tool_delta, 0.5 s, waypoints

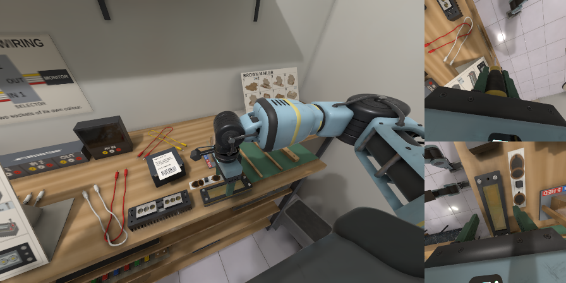R 39 402 283, 0 100 -1, -35 1 94, 75. L -382 213 18, 0 100 1, -24 1 -97, 29. Base. Head -21 39. Camera 473, 0 63 77, 100 0 0

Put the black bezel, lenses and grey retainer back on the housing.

R486502547500500500500 L500500500500500500471 B500500500
